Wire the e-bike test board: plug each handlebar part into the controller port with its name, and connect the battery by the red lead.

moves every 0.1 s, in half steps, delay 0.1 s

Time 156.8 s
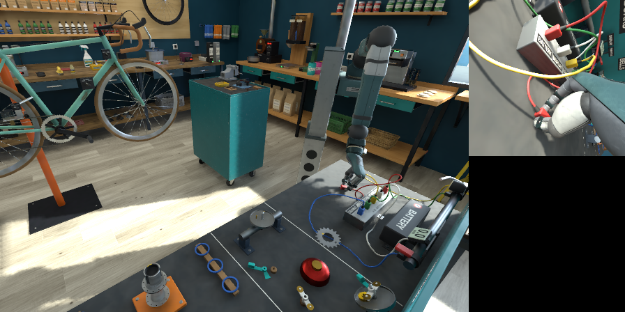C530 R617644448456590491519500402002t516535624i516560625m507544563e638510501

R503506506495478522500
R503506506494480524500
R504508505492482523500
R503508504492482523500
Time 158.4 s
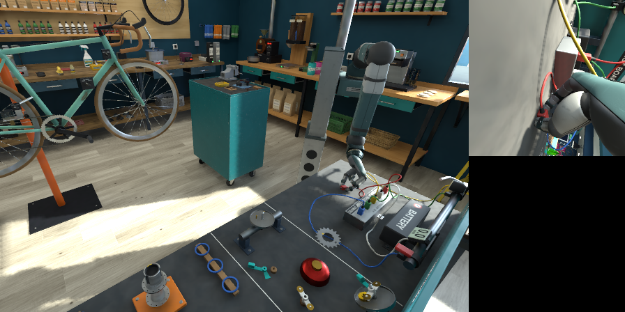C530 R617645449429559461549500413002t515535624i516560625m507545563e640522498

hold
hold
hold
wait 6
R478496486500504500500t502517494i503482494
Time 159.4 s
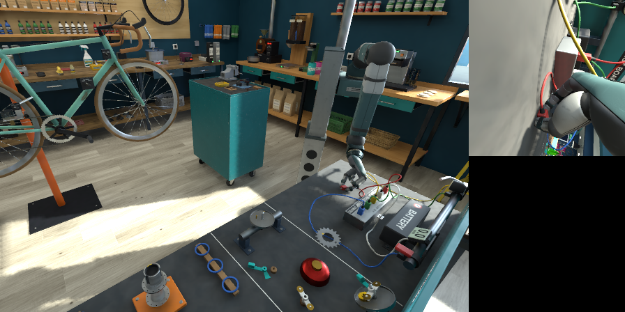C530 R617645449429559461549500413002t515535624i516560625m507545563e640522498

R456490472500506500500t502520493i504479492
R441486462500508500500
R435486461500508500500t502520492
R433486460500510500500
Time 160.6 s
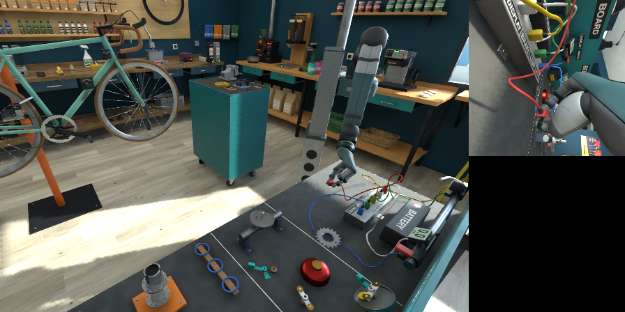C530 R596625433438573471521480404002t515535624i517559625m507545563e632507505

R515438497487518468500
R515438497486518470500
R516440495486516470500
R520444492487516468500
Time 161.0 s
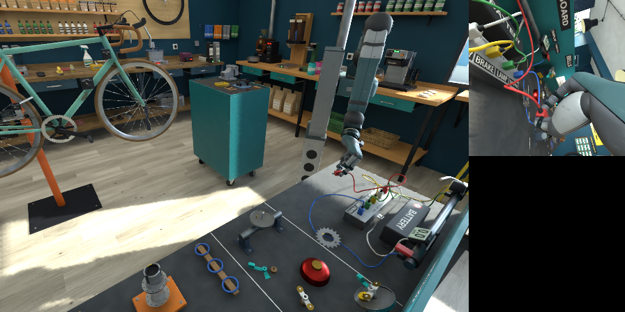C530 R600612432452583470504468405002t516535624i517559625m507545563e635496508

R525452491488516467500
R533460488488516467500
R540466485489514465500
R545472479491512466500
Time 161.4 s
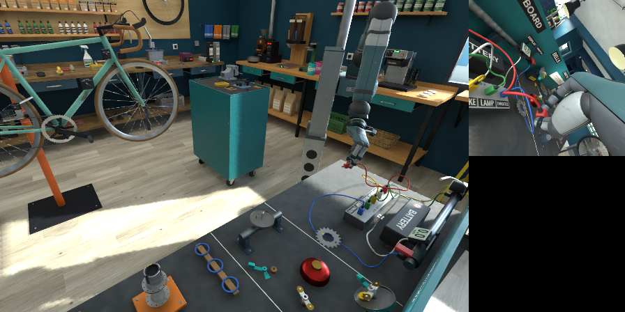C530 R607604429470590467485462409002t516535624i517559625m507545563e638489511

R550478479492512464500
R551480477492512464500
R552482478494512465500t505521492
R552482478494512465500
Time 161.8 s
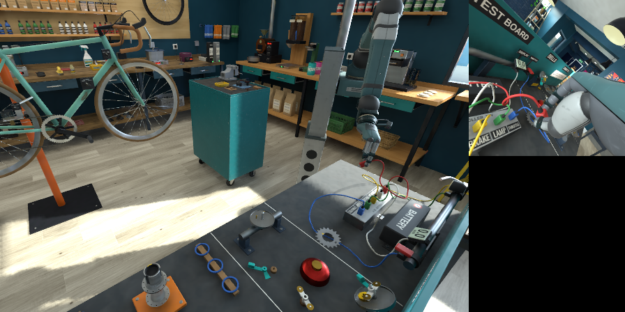C530 R616600425487593465470463412002t516535624i517559625m507545563e642486512

R555484477494514465500
R557490478494514465500
R561498478494512465500
R568508479492512464500
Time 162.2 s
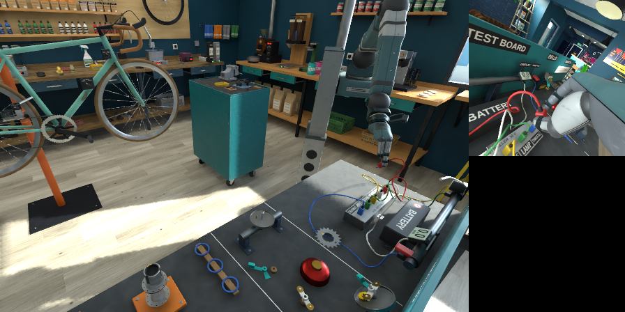C530 R630598420510591460451470418002t518534624i517559625m507545563e648484511

R574520481492512464500
R578530481492512464500
R578536481492510464500
R574540481492510464500
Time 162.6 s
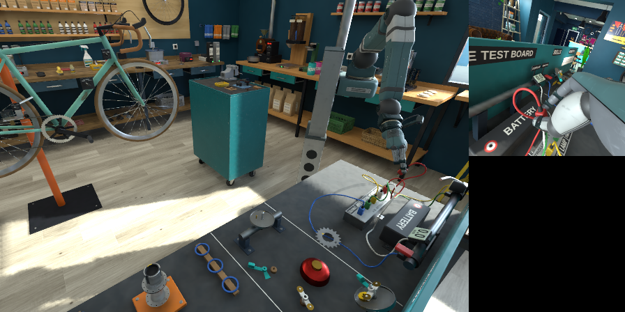C530 R644602416527585455439478424002t518534624i517559625m507545563e652488508

R570542479492512464500
R557550474494512465500
R540556472495514468500
R527558476495512475500
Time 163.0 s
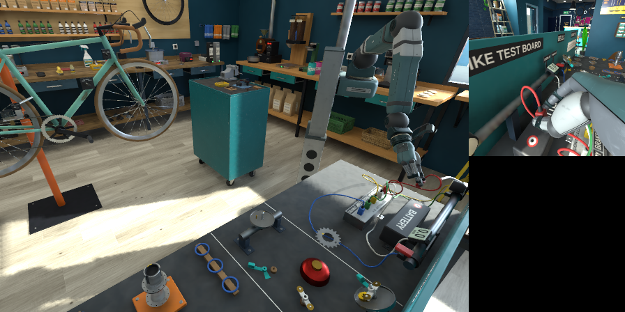C530 R658613410544573447428493431002t518534624i517559625m507545563e658500500

R515554485498508483500
R506546492
R501536498499502497500
R500520500
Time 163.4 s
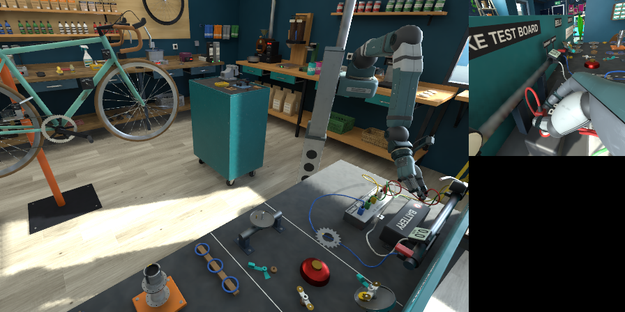C530 R660621408547569445425498434002t518534624i517559625m507545563e659509497

hold
Rt501521492
hold
hold
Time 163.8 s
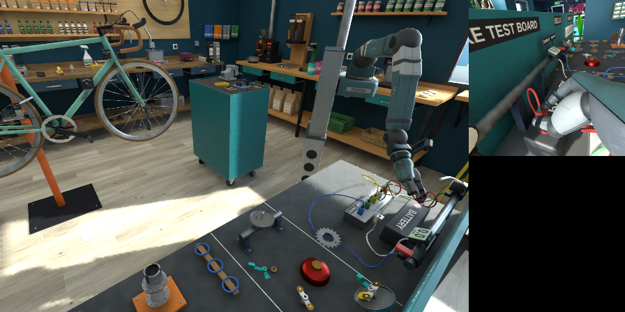C530 R660623408548568444425498434002t518534624i517559625m507545563e659511496

hold
hold
hold
hold
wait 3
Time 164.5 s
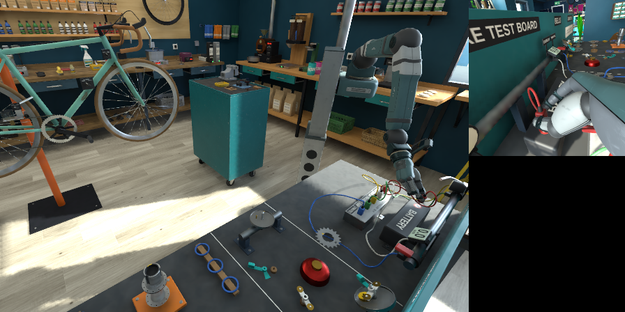C530 R660623408547568444425498434002t517534624i517559625m507545563e659511497

hold
hold
hold
hold
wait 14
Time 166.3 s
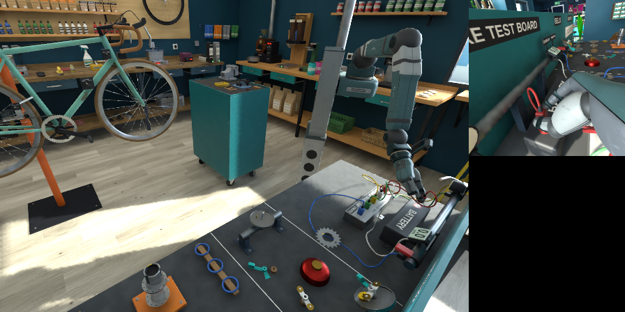C530 R660623408547568444425498434002t517534624i517559625m507545563e659511497

hold
hold
hold
hold
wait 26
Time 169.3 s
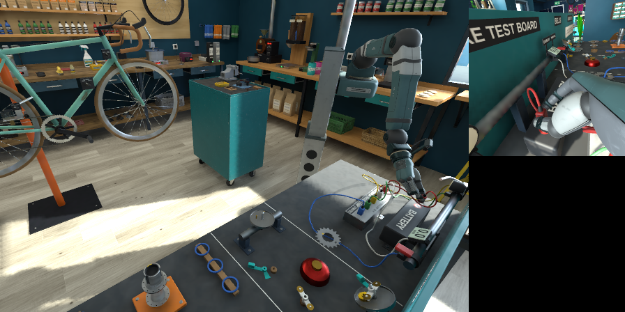C530 R660623408547568444425498434002t516534624i517559625m507545563e659511497

hold
hold
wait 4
Rt504521492
hold
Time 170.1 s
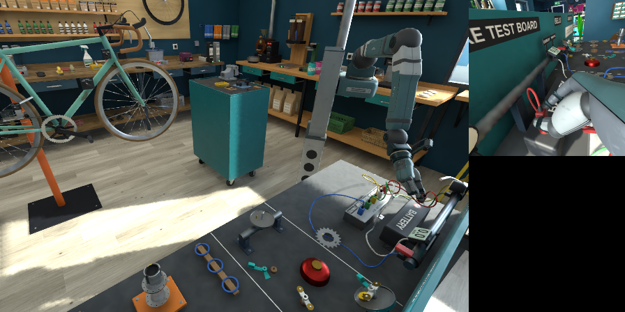C530 R660623408547568444425498434002t516534624i517559625m507545563e659511497

hold
hold
hold
hold
hold
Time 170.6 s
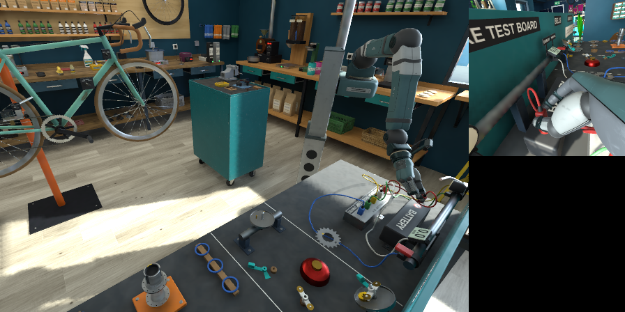C530 R660623408547568444425498434002t517534624i517559625m507545563e659511497

hold
hold
hold
hold
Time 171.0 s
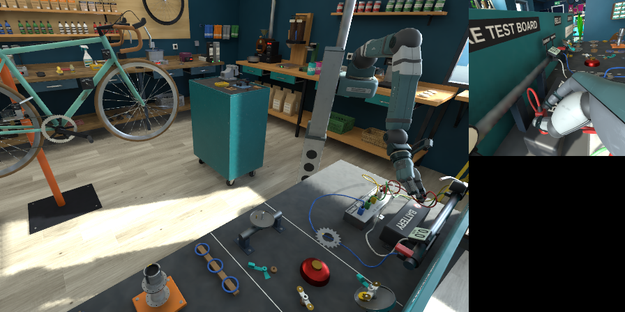C530 R660623408547568444425498434002t518534624i517559625m507545563e659511497

hold
hold
R500500500
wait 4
R498506504490502497500
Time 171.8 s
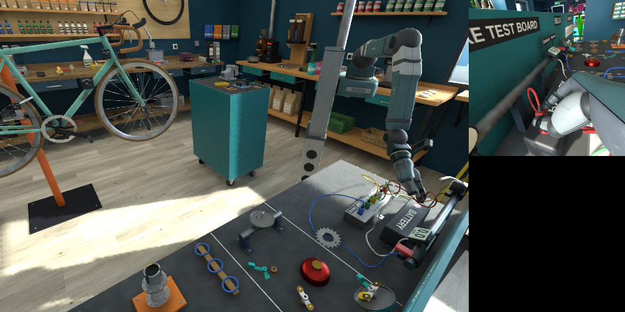C530 R660623408547568444425498434002t518534624i517559625m507545563e659511496

R495512504480504494500
R489512503484506496500
R484506496
R483502493
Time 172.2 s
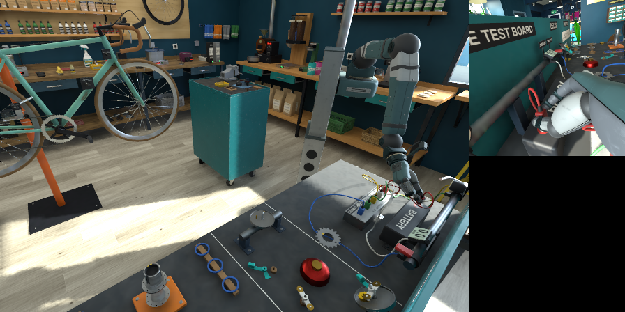C530 R659625408547562437423494436002t518534624i517559625m507545563e658515496

R488500496500502500500
R500498500
R509498505500498500500
R515498506
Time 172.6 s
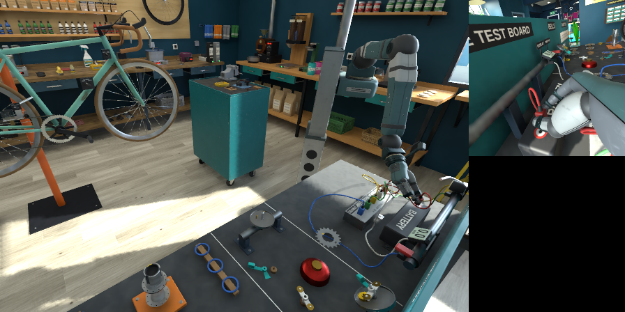C530 R658625408547562437423494437002t518534624i517559625m507545563e658516496

R513500505500498500500
R510500503
hold
hold
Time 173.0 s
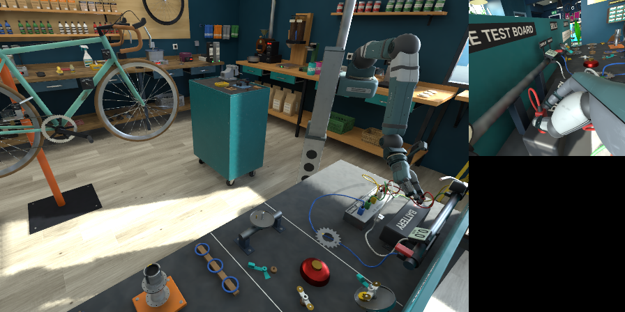C530 R660625408548562437423494436002t518534624i517559625m507545563e658515495

hold
R501500498496498503500t501521492
R502500496494498503500
R501502498
R500506500
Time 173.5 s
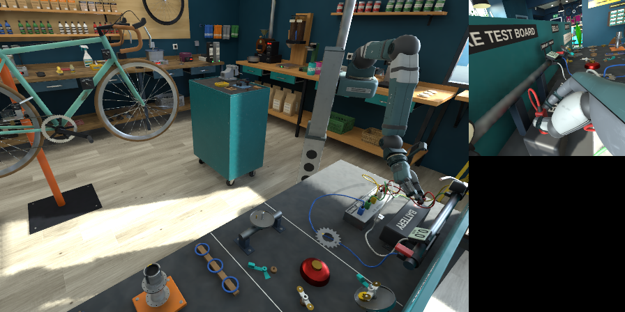C530 R660625408547561436424491436002t517534624i517559625m507545563e659516495

R500508500499500502500
R500506500
R501506503500500500500
hold
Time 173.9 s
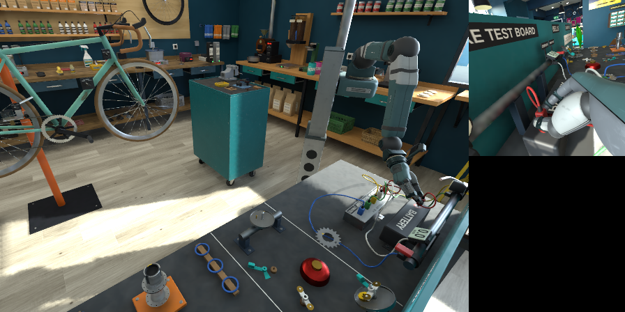C530 R660626408547561436424491435002t516534624i517559625m507545563e659518495

R502504501
hold
hold
R500502500
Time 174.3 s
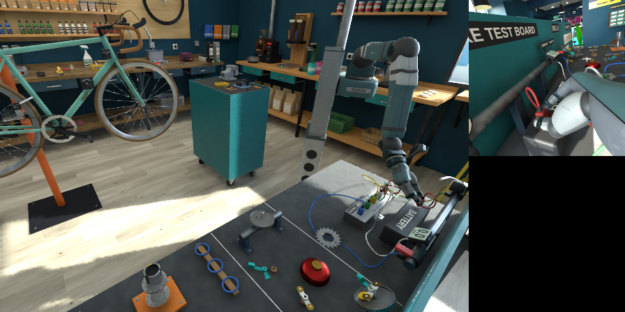C530 R660626408547561436424491435002t516535624i517559625m507545563e659518495

Rt502521492
hold
R501502498499500497500
R504506497498502495500
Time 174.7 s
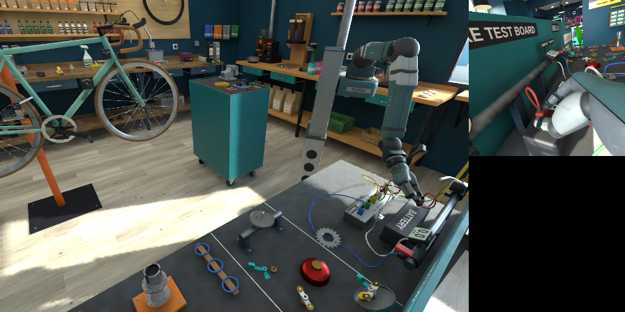C530 R660626408547560436424491436002t515535624i517559625m507545563e659518495

hold
R504506502
R502506505
R499508506
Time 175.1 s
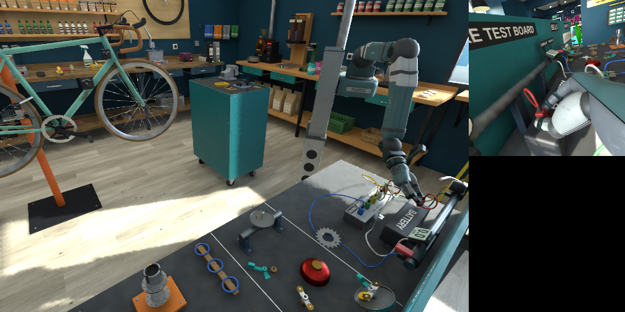C530 R661627408548559435423492436002t514535624i517559625m507545563e659519495

R495508504500502500500
R495508502
R496510498
R498510495
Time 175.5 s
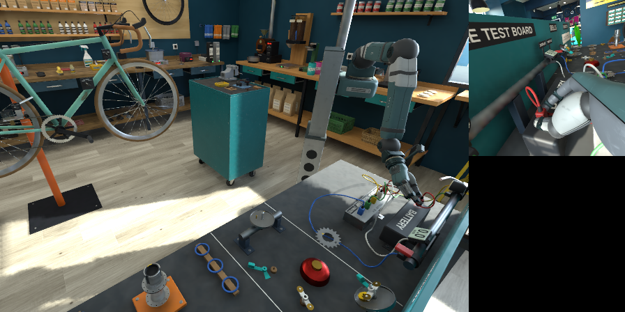C530 R660627408548558434423492437002t516535624i517559625m507545563e658520495

R502510496
R504512502
R503514504
R503516504
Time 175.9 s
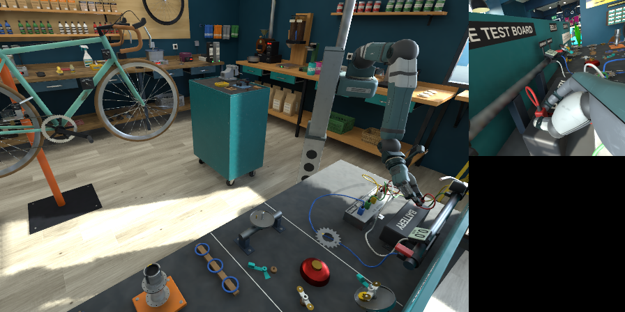C530 R660628408548558434423492437002t516535624i517560625m507545563e659520495

hold
hold
hold
R500504500500500500500
R500498500
